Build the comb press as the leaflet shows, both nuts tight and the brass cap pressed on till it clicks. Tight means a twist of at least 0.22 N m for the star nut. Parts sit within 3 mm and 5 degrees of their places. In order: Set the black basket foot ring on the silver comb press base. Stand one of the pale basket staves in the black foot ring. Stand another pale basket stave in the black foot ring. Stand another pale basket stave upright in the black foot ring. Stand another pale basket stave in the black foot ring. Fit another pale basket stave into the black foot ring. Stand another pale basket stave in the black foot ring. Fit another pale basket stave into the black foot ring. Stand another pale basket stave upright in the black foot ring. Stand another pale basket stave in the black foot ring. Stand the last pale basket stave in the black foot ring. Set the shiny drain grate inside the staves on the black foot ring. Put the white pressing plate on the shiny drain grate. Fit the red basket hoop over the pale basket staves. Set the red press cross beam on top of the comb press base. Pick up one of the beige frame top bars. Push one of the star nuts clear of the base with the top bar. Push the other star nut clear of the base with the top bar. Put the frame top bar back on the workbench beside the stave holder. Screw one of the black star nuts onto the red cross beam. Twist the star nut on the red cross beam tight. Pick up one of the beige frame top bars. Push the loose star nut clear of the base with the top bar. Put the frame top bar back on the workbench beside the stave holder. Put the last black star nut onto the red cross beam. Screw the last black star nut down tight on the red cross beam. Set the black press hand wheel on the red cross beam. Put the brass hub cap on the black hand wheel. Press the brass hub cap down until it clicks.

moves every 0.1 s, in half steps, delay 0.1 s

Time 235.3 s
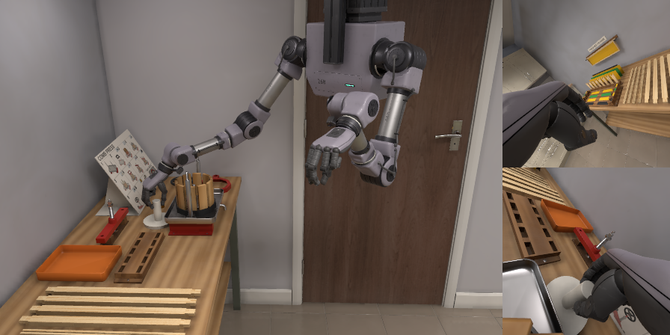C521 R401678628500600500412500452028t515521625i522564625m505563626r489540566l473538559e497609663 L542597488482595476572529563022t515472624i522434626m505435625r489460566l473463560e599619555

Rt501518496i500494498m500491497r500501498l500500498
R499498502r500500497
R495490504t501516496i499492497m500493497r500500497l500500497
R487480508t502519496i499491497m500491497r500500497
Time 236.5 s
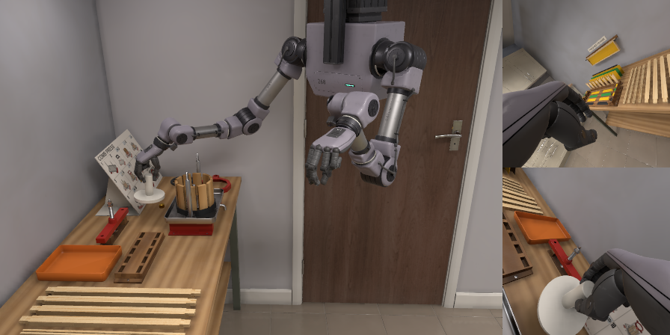C521 R396650634493600503407495464023t515524624i522562625m505562625r488541557l473539552e496607674 L542597488482596476572529563022t515472624i522434626m505435625r489460566l473463560e599619555

R552408507502524491500
R568422506500526493500
R588448506501526496500
R601472506500526497500
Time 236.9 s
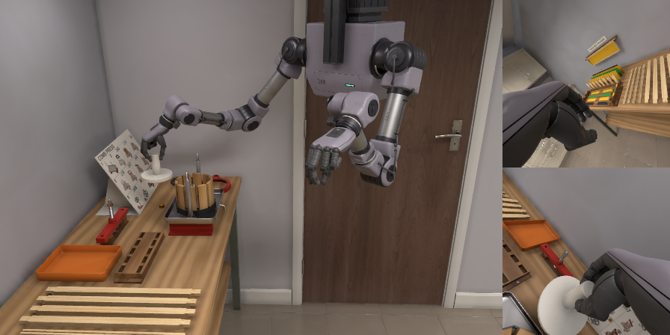C521 R406630636498600504402499481023t514524624i522562625m505562625r488542556l472539551e497606681 L542597488482596476572529563022t515472624i522434626m505435625r489460566l473463560e599619555

R611496506498524496500r500501499l500501500
R610512503497522498500
R596526502495518496500
R582530501494514498500
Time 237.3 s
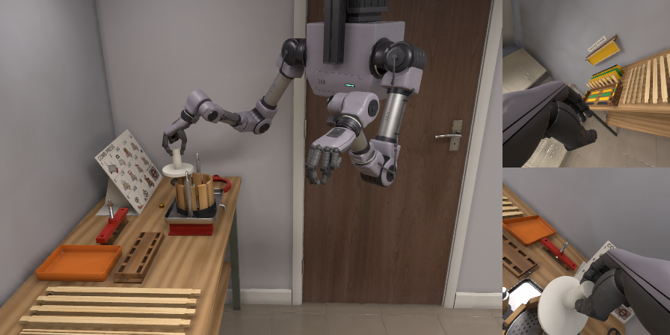C521 R428627636499600503400499498023t514524624i522562625m505562625r488543556l472540551e509612686 L542597488482596476572529563022t515472624i522434626m505435625r489460566l473463560e599619555

R552528501496510499500
R526522499
hold
R502504501500500497500
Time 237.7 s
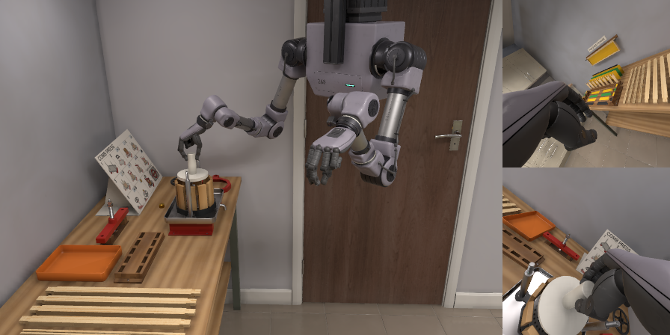C521 R440632636499600500400499506023t514524624i522562625m505562625r488543555l472540551e521616686 L542597487483596476572529563022t515472624i522434626m505435625r489460566l473463560e599619555

hold
hold
hold
R498500499
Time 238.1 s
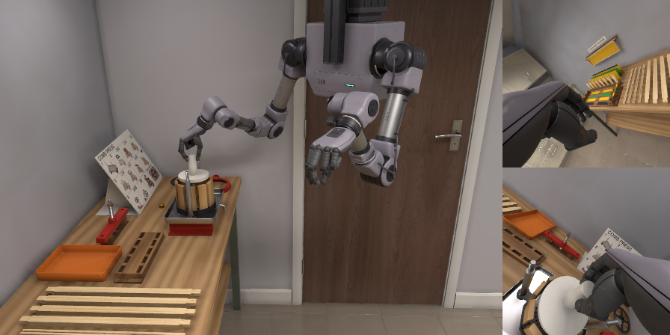C521 R440633637501600500400501506023t514524624i522562625m505562625r488543555l472540551e521616686 L542597488482596476572529563022t515472624i522434626m505435625r489460566l473463560e599619555

R497502498502500501500
R497506498
R498508499
R500510500
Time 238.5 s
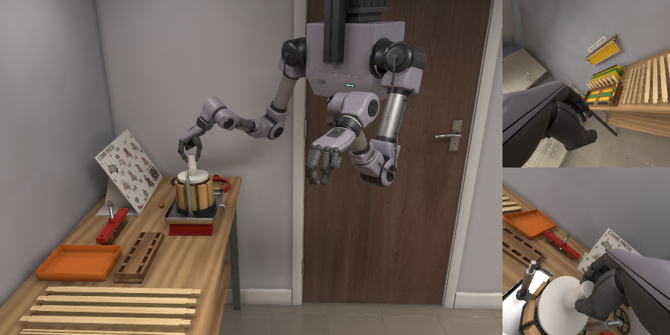C521 R439634636500600500400500506023t514524624i522562625m505562625r488543555l472540551e521617685 L542597487482595476572529563022t515472624i522434626m505435625r489460566l473463560e599619555

R500510500
R500512500
R500512500
R500510500
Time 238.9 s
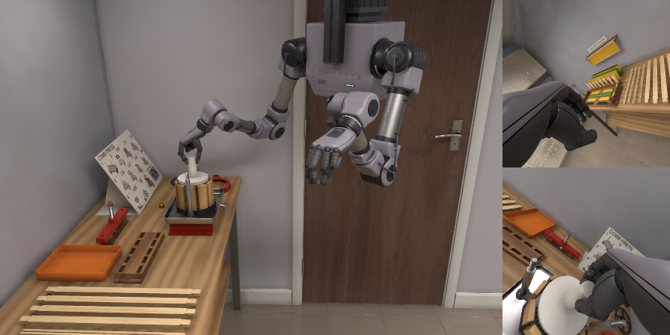C521 R439636636500600500400500506023t514524624i522562625m505562625r488543555l472540551e522617685 L542597488482596476572529563022t515472624i522434626m505435625r489460566l473463560e599619555

R500504500
hold
hold
R500520500
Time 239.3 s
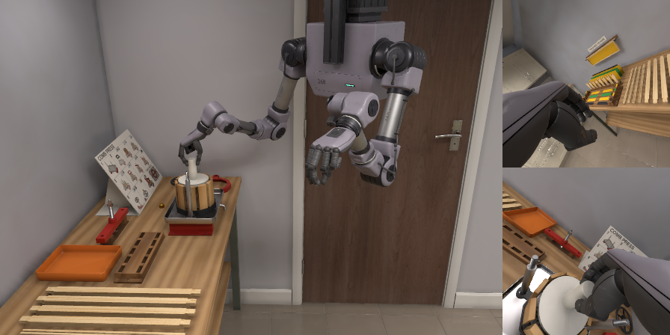C521 R439638636500600500400500506023t514524624i522562625m505562625r488543555l472540551e523618685 L542597488482596476572529563022t515472624i522434626m505435625r489460566l473463560e599619555

R500542500
R500560500t505530490
R500566500
R500566500
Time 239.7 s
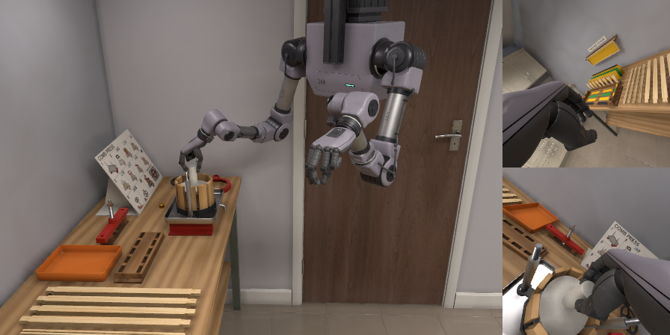C521 R439647636500600500400500506023t515524624i522562625m505562625r488543555l472540551e526619684 L542597488482595476572529563022t515472624i522434626m505435625r489460566l473463560e599619555

R500564500
R500546500
R500528500
R500512500
